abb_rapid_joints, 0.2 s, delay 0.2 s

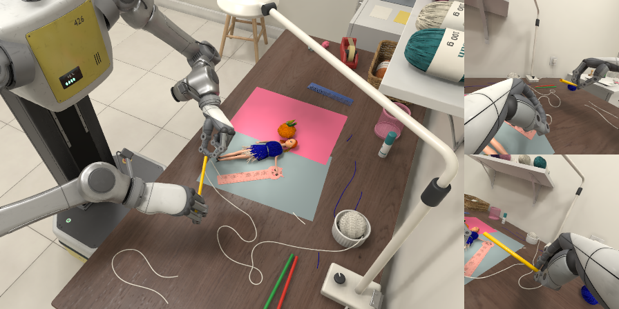R joints 46 72 -63 128 21 -40 82, 620 -186 127, 24 34 -91, 92 23 33, 3, tips 17 41 134, 25 60 135, 6 61 135, -11 56 132. L joints 25 36 -47 130 16 -52 82, 546 -4 90, 6 -73 -68, -97 11 -21, 0, tips 19 -46 122, 20 -56 122, 7 -48 68, -11 -47 60. Torso joints 607. Camera 904 -530 833, -31 58 -76, 88 48 0
T_ROB_R: MoveAbsJ [46.1,72.2,-62.5,127.9,21.1,-40.2,82.0], vmax, fine, tool0;
T_ROB_R: g_MoveTo 3.1;
T_ROB_R: Set_thumb [17.0,41.1,134.1];
T_ROB_R: Set_index [24.7,60.1,135.2];
T_ROB_R: Set_middle [6.4,60.6,135.1];
T_ROB_R: Set_ring [-11.4,55.6,131.7];
T_ROB_L: MoveAbsJ [25.3,35.9,-46.9,129.6,16.4,-52.1,82.0], vmax, fine, tool0;
T_ROB_L: g_MoveTo 0.0;
T_ROB_L: Set_thumb [19.0,-46.4,121.5];
T_ROB_L: Set_index [19.8,-56.0,122.1];
T_ROB_L: Set_middle [7.2,-48.3,67.6];
T_ROB_L: Set_ring [-10.7,-47.0,60.0];
Set_torso [606.6];

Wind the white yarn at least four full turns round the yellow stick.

T_ROB_R: MoveAbsJ [46.2,72.2,-62.5,127.9,21.2,-40.2,82.0], vmax, fine, tool0;
T_ROB_R: g_MoveTo 0.0;
T_ROB_R: Set_thumb [12.0,55.1,129.1];
T_ROB_R: Set_index [23.7,51.6,132.2];
T_ROB_R: Set_middle [6.2,54.8,132.4];
T_ROB_L: MoveAbsJ [17.4,20.3,-49.0,133.2,-3.1,-66.4,92.8], vmax, fine, tool0;
T_ROB_L: Set_thumb [22.0,-69.1,109.3];
T_ROB_L: Set_index [24.6,-35.4,108.2];
T_ROB_L: Set_middle [7.2,-48.3,68.0];
T_ROB_L: Set_ring [-10.7,-46.4,60.1];
